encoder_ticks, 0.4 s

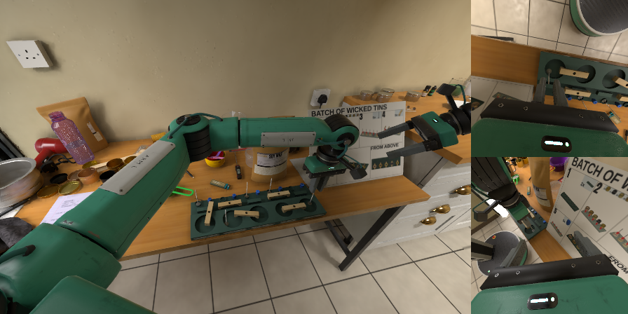R joints -62 134 53 73 164 -68 97, 697 -265 233, 3 77 -64, 100 -4 0, 100. L joints 90 3 -88 77 -90 92 -77, 598 -101 92, 0 0 -100, -49 87 0, 16. Torso joints 480. Base. Head 18 38. Camera 138 24 533, 75 24 -62, 31 -95 0
1345,3578,2652,2874,3913,1272,3153,100,3073,2082,1046,2921,1020,3090,1172,16,480,0,0,2048,2252,2480

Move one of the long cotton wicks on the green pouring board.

1345,3577,2652,2874,3913,1273,3153,100,3063,2084,1039,2923,1012,3081,1172,16,480,0,0,2048,2251,2480
